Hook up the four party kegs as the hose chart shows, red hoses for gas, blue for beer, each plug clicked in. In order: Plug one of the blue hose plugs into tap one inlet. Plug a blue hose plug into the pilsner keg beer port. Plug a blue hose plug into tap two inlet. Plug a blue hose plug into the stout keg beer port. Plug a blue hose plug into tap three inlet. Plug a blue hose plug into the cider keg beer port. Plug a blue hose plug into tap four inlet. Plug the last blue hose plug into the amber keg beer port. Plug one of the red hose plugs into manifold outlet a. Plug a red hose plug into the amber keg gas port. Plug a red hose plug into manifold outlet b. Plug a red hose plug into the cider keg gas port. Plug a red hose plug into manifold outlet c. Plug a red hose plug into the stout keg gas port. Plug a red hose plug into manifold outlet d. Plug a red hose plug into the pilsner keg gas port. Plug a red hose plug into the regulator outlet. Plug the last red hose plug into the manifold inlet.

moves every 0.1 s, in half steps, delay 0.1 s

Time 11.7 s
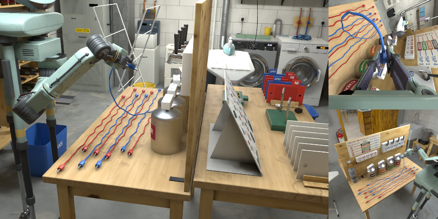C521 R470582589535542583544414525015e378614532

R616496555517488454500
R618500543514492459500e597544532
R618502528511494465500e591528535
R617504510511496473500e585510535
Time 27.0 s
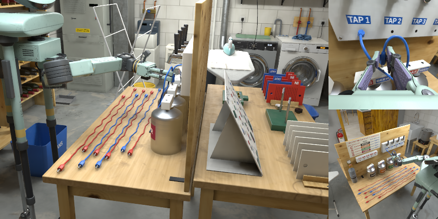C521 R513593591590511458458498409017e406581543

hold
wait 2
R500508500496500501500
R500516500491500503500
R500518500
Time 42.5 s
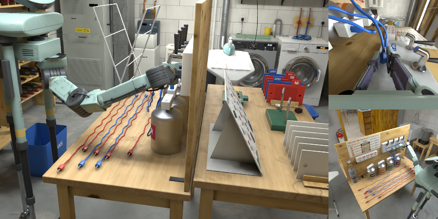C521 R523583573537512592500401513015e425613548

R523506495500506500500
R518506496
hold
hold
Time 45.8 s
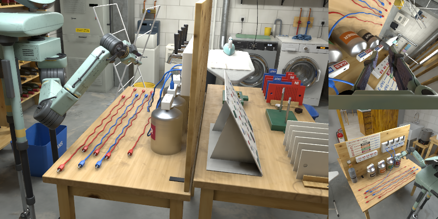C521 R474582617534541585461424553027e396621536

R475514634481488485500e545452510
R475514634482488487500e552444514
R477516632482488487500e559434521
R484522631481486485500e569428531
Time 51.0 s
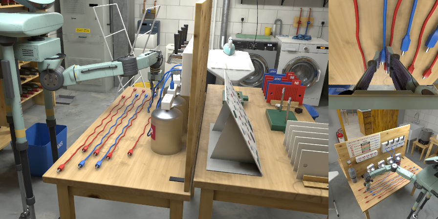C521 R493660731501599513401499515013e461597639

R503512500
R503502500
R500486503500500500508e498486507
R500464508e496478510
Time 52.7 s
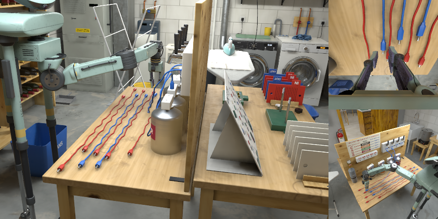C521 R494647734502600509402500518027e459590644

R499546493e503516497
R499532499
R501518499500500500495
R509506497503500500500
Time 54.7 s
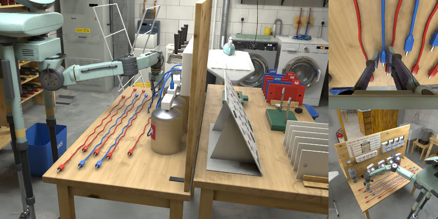C521 R495660730502599512402500522022e461596639

R501462507
R503442511e492470518
R504434516e488464520
R502436517
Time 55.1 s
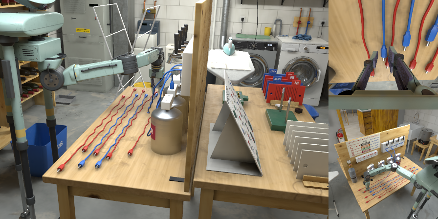C521 R496654731502599512402500522027e460593640

R502450514
R504468510
R503486506
R500496503
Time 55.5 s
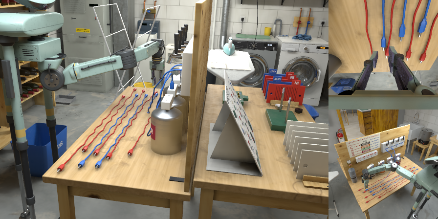C521 R496643734502599512402500522027e458588644

hold
hold
R499514493497500500500
R496532484493502501500
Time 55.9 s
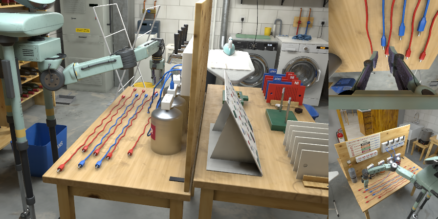C521 R496643734502599512402500522027e458588645

R493552479490504501500
R492566480490504501500e506522494
R495560486494502503500e506520497
R497548494
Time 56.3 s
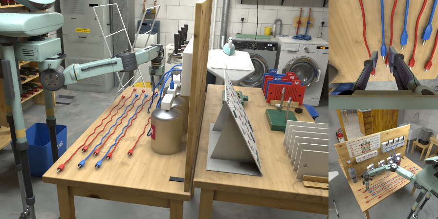C521 R495654730502600506403501524027e459592643

R499530499
R501518499500500500495
R513506496501500499500
R521504493504500499500
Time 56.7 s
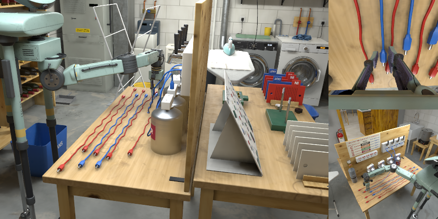C521 R495659730501600505403500524024e460595643

R517508492509500497500
R506516494510500496500
R500514497509500497500
R501512499503500500478
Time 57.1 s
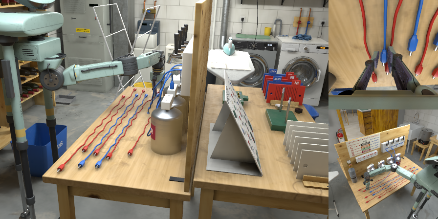C521 R497660729503599511403500524022e461596639

R500512500500500500500
R500512500
hold
hold
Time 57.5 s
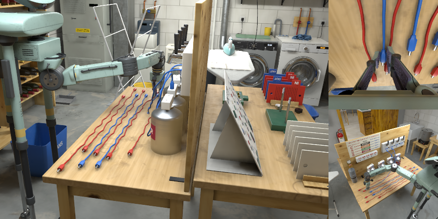C521 R497660729502599512403499524017e461596638

hold
hold
hold
R504514499
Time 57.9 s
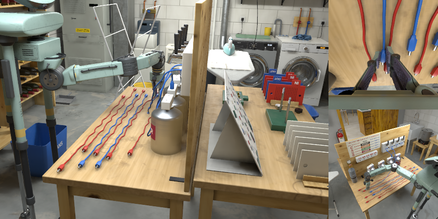C521 R497660729503599512403500524014e461596638

hold
hold
R504516499499500499512
R504512499
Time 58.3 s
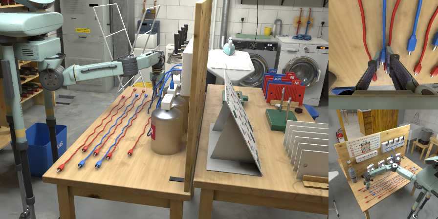C521 R497660729503599513403500524012e461596638

R503504500
R503488503499500501510e496486507
R500464508
R501442513
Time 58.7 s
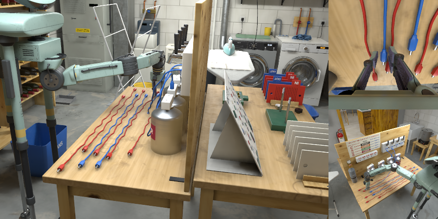C521 R498659729503599512403500524027e461595638

R504432516
R505438517
R504452516
R501470510
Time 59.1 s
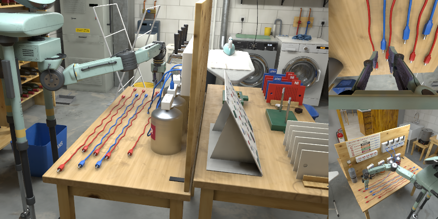C521 R498645732503599512403500524027e459590643

R501488504
R501496501
hold
hold
R499514493497504500500e500496497
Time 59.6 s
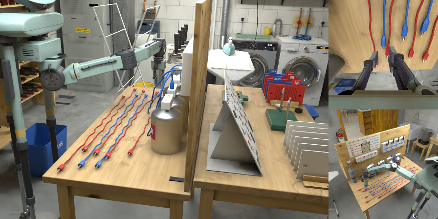C521 R499643733503599512403500524027e458589645

R495532486493506501500
R493554479491508503500
R493564479491508503500
R496562484493506501500
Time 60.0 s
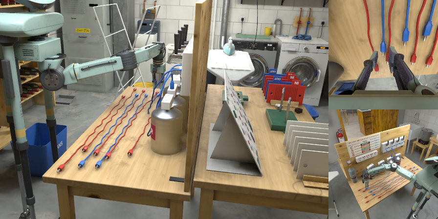C521 R498650730502600507404500528027e459590644

R497546494
R499528499e501508499
R501516499500502500495
R510506496503502500500
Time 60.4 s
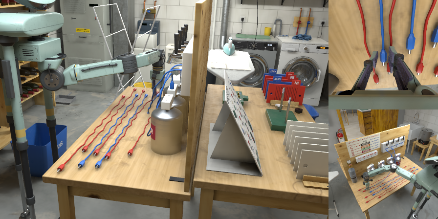C521 R497659729502600505405500530027e460595643

R517504495506500500500
R516510493509500497500
R504514496510500496500
R499514499
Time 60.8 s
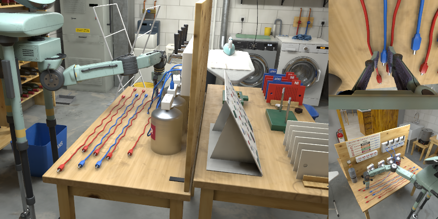C521 R500660728503600509405500530022e460596641

R499512499504500499478
hold
R500512500500500500500
hold
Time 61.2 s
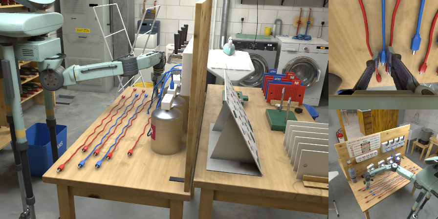C521 R499660728503599512405499530017e461596638

hold
hold
hold
hold
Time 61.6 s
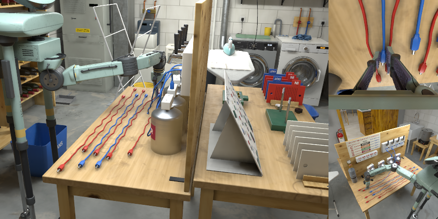C521 R499660728503599512405499530015e461596638

hold
hold
hold
R503516497497500500513
R503514497
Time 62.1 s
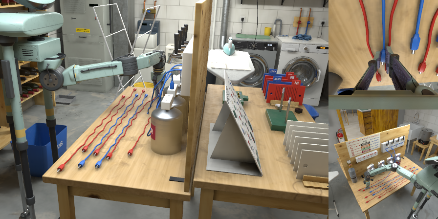C521 R499659728504599512405500530011e461596638

R503506500
R500486503500500500509
R500464508e496478510
R503442511
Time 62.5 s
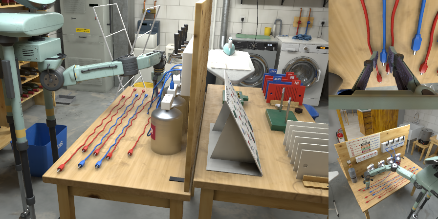C521 R500660728504599511405500530027e461596638

R504432516
R505438517
R505454514
R504468510
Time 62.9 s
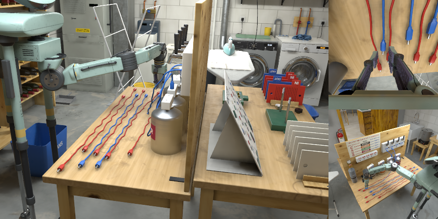C521 R500647731504599512405500530027e459590642

hold
hold
R500500500
R500500500
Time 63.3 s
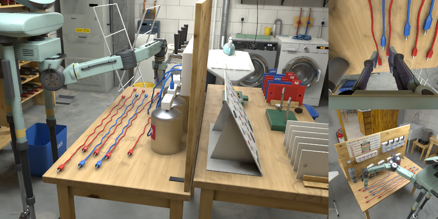C521 R501643732504599512405500530027e458589644

R499502499
R497516491496502501500
R496532484494504503500e503504497
R492552480491504503500
R489564477491506503500
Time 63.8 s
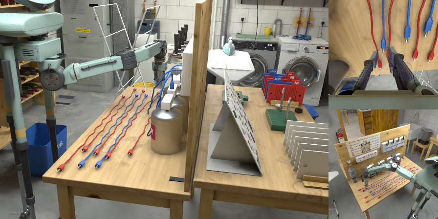C521 R500646730503600509405500531027e459589644

R490564484494504503500
R497550491
R500530497
R501516499
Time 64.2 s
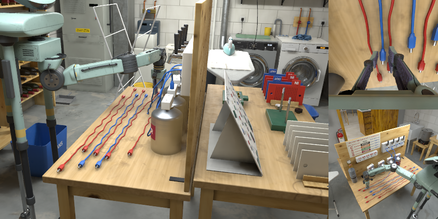C521 R499658727502600505406500534027e460594642

R500506500
R499502501500500500509
R496502501
R494502503499500501518
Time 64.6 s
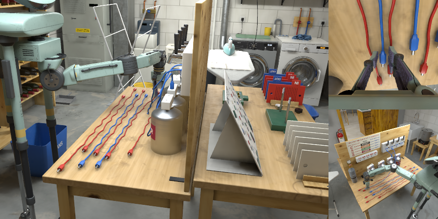C521 R499660727502600505406500534027e460596641

R491502503e498492507
R491500503
R496500501
R499498501
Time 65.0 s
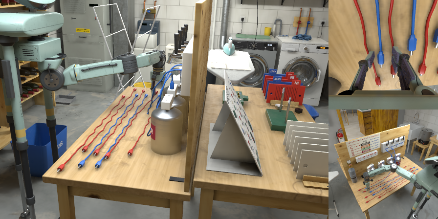C521 R497660728501600505406500534045e460594642

R501486501501500499500
R503468503501500499482
R508450509504500499500
R515438516506500497500
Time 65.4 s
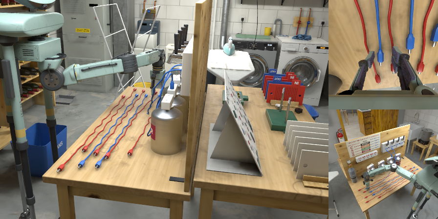C521 R497657728502600505406500534044e460593642

R517448517507500496500
R515464516509500497500
R510484510
hold
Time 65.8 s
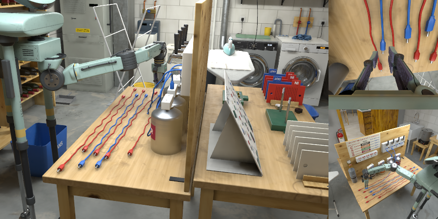C521 R500647731504599510406500534027e459590643

hold
hold
R500488500501500499500
R500472500e496480498
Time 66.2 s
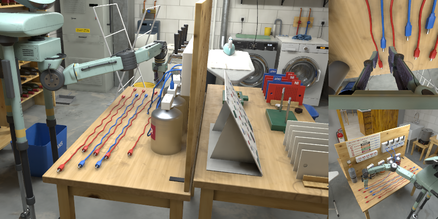C521 R501646732504599511406500534027e459590644

R500456500501500499500e493470501
R500452500501500499500
R499460501503500500500
R499478499503500500500
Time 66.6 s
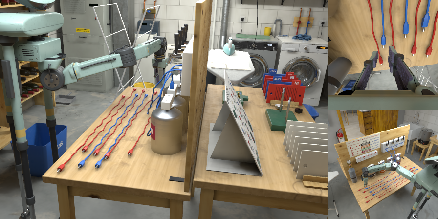C521 R501640732505599512406500534027e458586643

R501500499
R500514500
R500514500
hold
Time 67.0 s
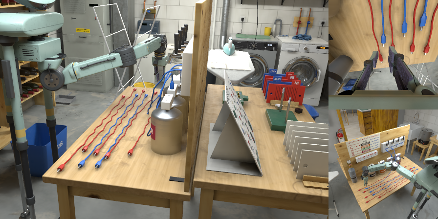C521 R501636732505599514406500534027e458585643

hold
hold
R499514496500500500496
R496530493
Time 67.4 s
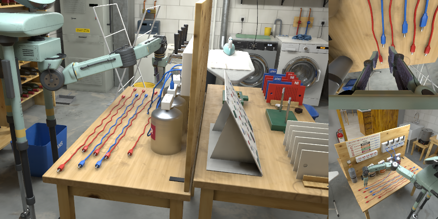C521 R501638732505599514406500534027e458586642

R495556486497500500500
R495574483e510526479
R496580484497500500500e509526483
R496574487499500501500
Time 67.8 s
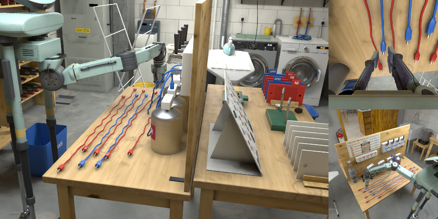C521 R500650729505599512406500534023e460590639

R496558493
R499540499
R500522500
R500512500
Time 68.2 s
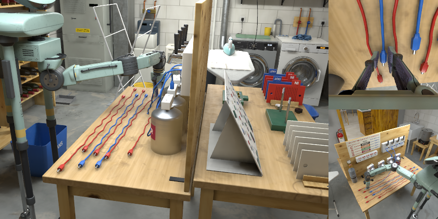C521 R499661727504599512406500534023e461595637

hold
R500504500
R500504500500500500477
hold
hold
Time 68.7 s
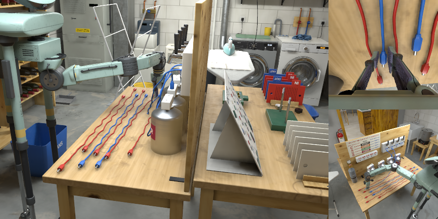C521 R499661727504599512406500534023e461596637

hold
hold
hold
hold
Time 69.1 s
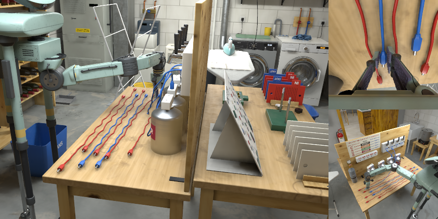C521 R499661728504599512406500534018e461596637

hold
hold
hold
R499492499
R497478497499498499500
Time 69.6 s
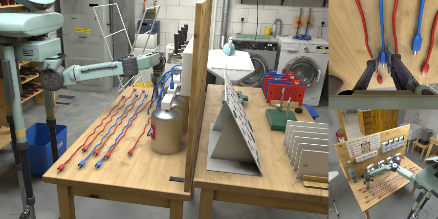C521 R499661728504599512406500533017e461596637

R490452496497492494500e495464491
R483428494496488487500
R473404489493482481500
R469394485492476477500e484426477
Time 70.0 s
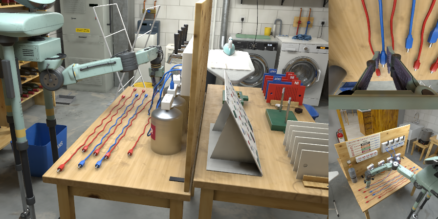C521 R497650726510599511404507528017e460590635

R475392477488470473500e484434474
R485400470485470467500e491462473
R500414462481470466500e496486470
R511420456480470464500e498490472
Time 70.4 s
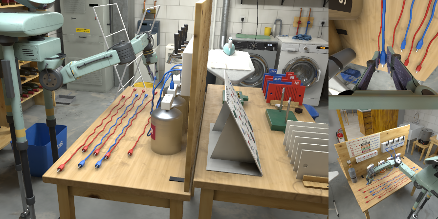C521 R492632722526596507404525510017e458578630

R518424452478472463500e495484469
R521424452476472460500e494480470
R521424452473472460500e487468469
R520426451468474461500e487470471
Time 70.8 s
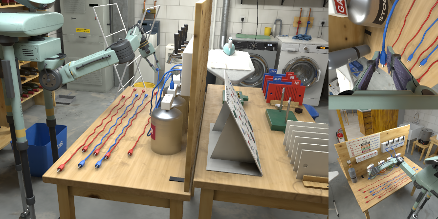C521 R496613712553585501417552481017e457575623

R518428452468476464500e488476473
R520426451466478464500e484470468
R520426451463478464500e485476470
R520432454463480467500e488482470
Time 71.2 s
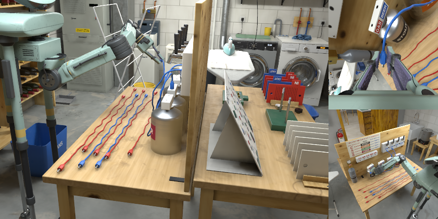C521 R500598702573568494438564455017e454569616

R522442454461480468500e492494469
R522454457458482471500e492494469
R521472458455482476500e498506469
R521484461454482480500e498504469
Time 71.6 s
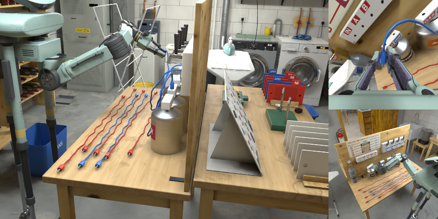C521 R504587692587548489460558430017e452567610

R522490462452484482500e499510470
R521490464451484483500e496506470
R522494462449488485500e499512473
R526494464449488485500e502520470
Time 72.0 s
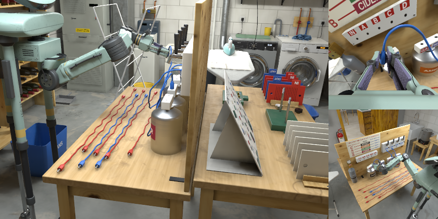C521 R508585685594532487475534409017e452568603

R539502466455492485500e505524473
R556508469461494485500e506528475
R569520473468496486500e510536482
R574530479476498490500e510534488
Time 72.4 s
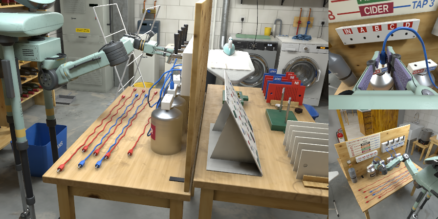C521 R516585679597519484482510402017e452572598

R564534486485498493500
R550532491490498496500
R528526495
R511518497
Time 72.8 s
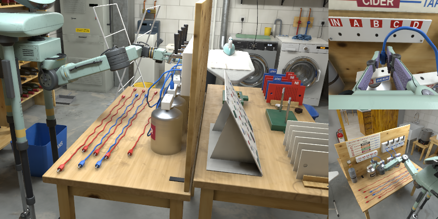C521 R530592675598511483484497401017e454578597

R503510500
R500504500
hold
hold
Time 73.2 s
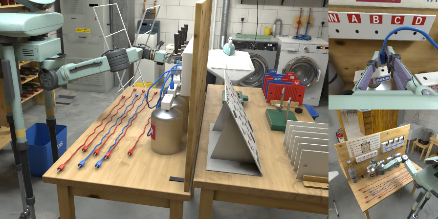C521 R530594675598511484484498401017e455580596

R500506500
R500512500499500499500
R500516500
R499516501
R499514501
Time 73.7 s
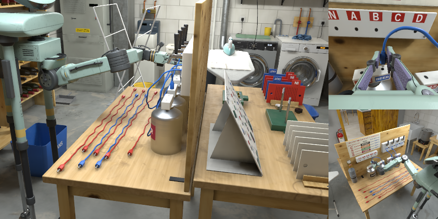C521 R530596675598511484484497401017e455580596

R500512500
R501510499
R500508500
R500504500
